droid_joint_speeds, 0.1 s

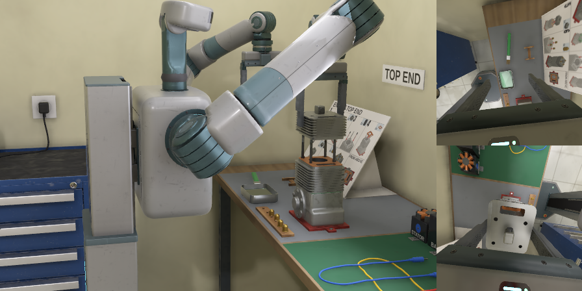R joints 130 5 -102 93 -50 82 -8, 483 89 1150, 0 0 -100, -100 1 0, 108. L joints 132 72 -96 115 117 -114 -43, 421 434 1164, 0 0 -100, 100 -2 0, 108. Torso joints 651. Base. Camera -190 -1444 1428, 23 95 -21, 97 -24 0

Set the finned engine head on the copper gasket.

[-0.04, -0.01, -0.03, 0.03, -0.04, -0.05, 0.02, 0.24, 0.00, 0.00, 0.00, 0.00, 0.00, 0.00, 0.00, 0.16, 0.000, 0.000, 0.000, 0.00]
